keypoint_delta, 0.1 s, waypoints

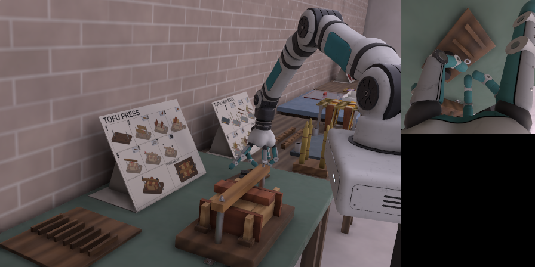R 249 512 1463, 0 100 -1, 71 -1 -70, 17, tips 0 -16 133, 110 -35 132, 10 13 133, -10 13 133, -113 -37 129. Base. Camera 563, 2 26 96, 100 -7 0

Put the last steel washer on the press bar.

R500508499499500501499501501t500501500i504499496m500500500r500500500l499499499 B500500500
